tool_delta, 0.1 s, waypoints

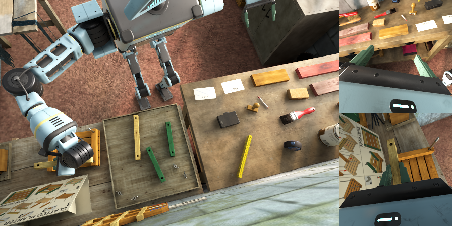R -421 826 71, -68 72 -8, -12 0 99, 21. L 484 781 765, 26 58 -78, -92 39 -2, 110. Base. Camera 964, 3 94 33, 100 -3 0

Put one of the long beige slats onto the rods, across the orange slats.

R495500505501500499479 L500500500 B500500500
